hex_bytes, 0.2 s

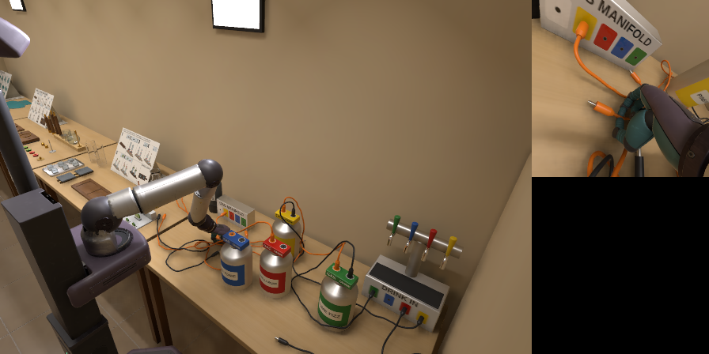R -196 1030 1178, 0 100 0, 86 0 52, 0, tips 18 35 106, 20 51 107, 6 45 63, -10 43 56, -22 41 51. Base. Camera 1809, 1 49 87, 100 -1 0

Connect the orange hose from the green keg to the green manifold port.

800800800800800800FF07F37338547D390D8658007FD84D7FD7ED84A8007F083E800800800
